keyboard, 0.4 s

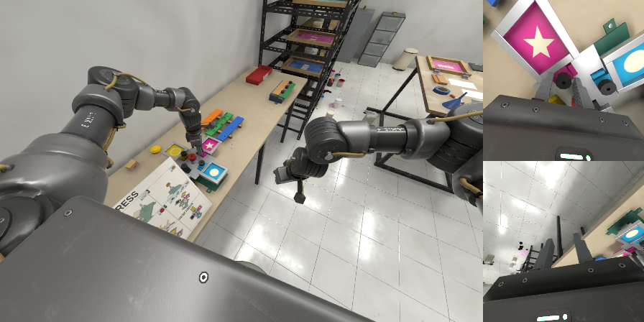R 161 526 325, -6 94 33, -98 1 -21, 38. L -216 625 569, 0 100 0, 18 0 -98, 38. Base. Head 20 52. Camera 730, 0 78 62, 100 0 0

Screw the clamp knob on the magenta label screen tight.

L> a1 r8
